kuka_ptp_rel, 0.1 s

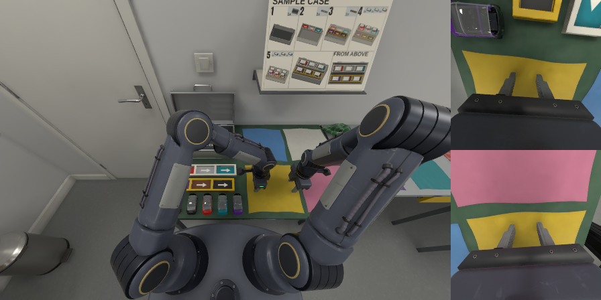R joints -1 30 -28 120 -11 25 -103, 362 -329 19, 0 0 -100, -100 0 0, 46. L joints -35 65 18 90 -41 50 -12, 363 -148 20, 0 0 -100, 100 1 0, 43. Torso joints 498. Base. Head 0 52. Camera 48 -2 705, 61 0 -79, 0 -100 0

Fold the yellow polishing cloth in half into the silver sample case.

R: PTP_REL {A1 0.23, A2 0.33, A3 0.12, A4 -0.01, A5 0.05, A6 -0.35, A7 -0.05}
L: PTP_REL {A1 -0.06, A2 0.13, A3 -0.09, A4 0.10, A5 -0.08, A6 -0.22, A7 0.14}
